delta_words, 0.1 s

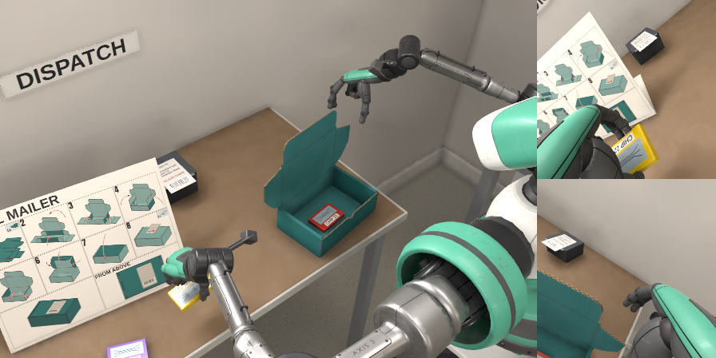R 209 895 1189, -17 97 -19, -73 0 68, 78, tips 15 0 125, 24 93 126, 6 93 126, -10 40 67, -21 40 59. L -148 1015 737, 0 100 1, 65 0 -76, 51, tips 15 -12 124, 23 -78 125, 7 -78 125, -10 -41 58, -21 -40 53. Base. Camera 1137, 1 69 72, 100 -1 0

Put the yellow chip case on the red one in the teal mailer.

R away 1 close 1t500501500i500500500m500500500r500500500l501500499 L right 57 up 17 away 30 ccw 2 close 15t501485498i499508499m500508498r500499499l500499498 B500500500
